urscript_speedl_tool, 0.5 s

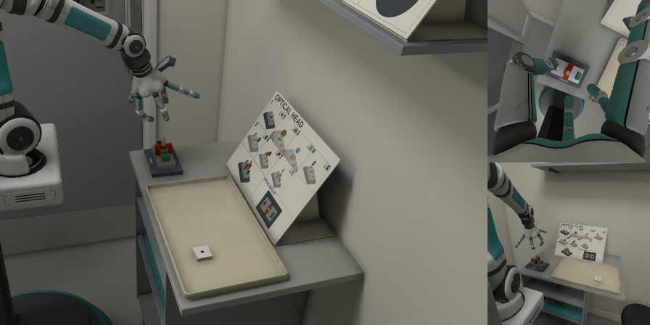R -183 755 1460, 33 91 25, -14 31 -94, 69, tips 0 -42 146, 113 -37 129, 25 34 147, -25 34 146, -113 -37 129. Base. Camera 1808, 5 53 84, 100 -10 0

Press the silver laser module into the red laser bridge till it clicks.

speedl(in_tool([0.007, -0.006, -0.018, 0.04, 0.03, 0.00]), a=5)
rq_move(143)
set_thumb([0.000, 0.000, 0.000])
set_index([0.000, 0.000, 0.000])
set_middle([0.000, 0.000, 0.000])
set_ring([0.000, 0.000, 0.000])
set_little([0.000, 0.000, 0.000])
set_base([0.000, 0.000, 0.000])
